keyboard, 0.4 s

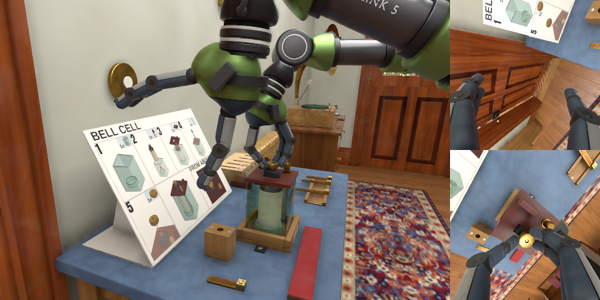R 105 190 620, 16 99 5, 93 -17 32, 17, tips 0 -17 145, 12 16 146, -12 19 146. L -75 87 379, -69 71 16, 69 71 -16, 126, tips 0 75 145, 12 -74 147, -12 -74 147. Base. Camera 378, 0 26 97, 100 -1 0

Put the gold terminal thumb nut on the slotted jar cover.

R> d2 f1 s1 q25 z11 thumb 0 -10 1 index 0 9 1 middle 0 8 1
